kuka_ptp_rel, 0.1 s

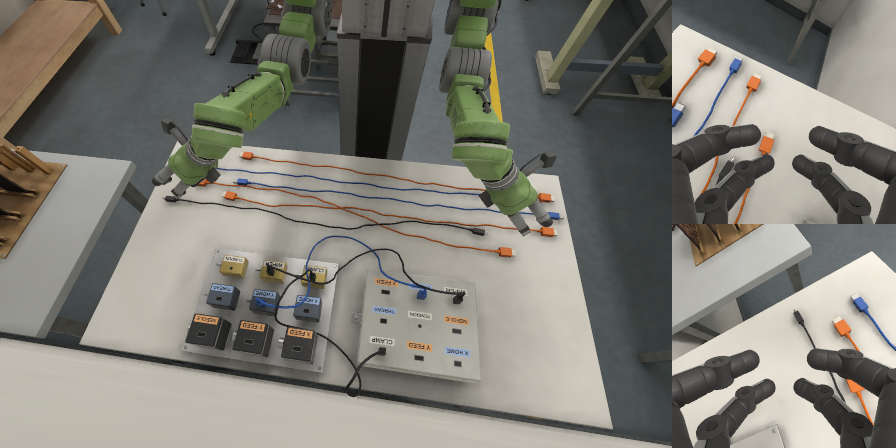R joints 8 -14 88 39 91 131 -41, 497 -413 994, -3 -64 -77, -89 36 -26, 35, tips 18 -26 131, 18 26 131, -18 16 146, -18 -16 147. L joints -3 -22 87 49 86 137 -41, 493 337 986, 5 65 -76, 91 28 30, 36, tips 18 26 130, 18 -26 131, -18 -16 147, -18 16 147. Torso joints 697. Base. Camera 864 5 1580, -46 -9 -89, -14 99 -3

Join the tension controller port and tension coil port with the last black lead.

R: PTP_REL {A1 0.24, A2 -1.78, A3 -0.92, A4 1.11, A5 -0.02, A6 -3.40, A7 -0.48}
R: GRIP(35.8)
L: PTP_REL {A1 -0.62, A2 -1.89, A3 -0.90, A4 1.04, A5 -0.26, A6 -2.63, A7 -0.28}
L: GRIP(36.0)
